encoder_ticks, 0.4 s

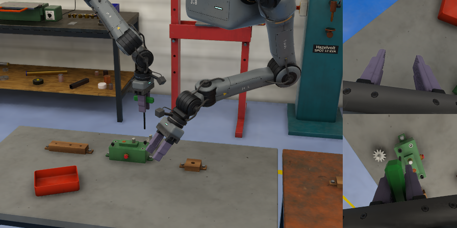R joints 74 44 -127 128 -55 -38 -136, 225 -209 222, 0 0 -100, 85 52 0, 22. L joints -29 -5 -27 107 26 -38 161, 354 58 179, 62 -11 -78, -18 -98 0, 52. Torso joints 749. Base. Camera 1127 1268 971, -52 -75 -41, -82 57 0
2884,2550,607,3502,1421,1621,501,22,1714,1986,1742,3267,2345,1613,3879,52,749,0,0,2048

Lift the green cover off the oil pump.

2885,2552,606,3503,1421,1621,500,0,1714,1985,1742,3266,2345,1614,3878,52,749,-3,-5,2017
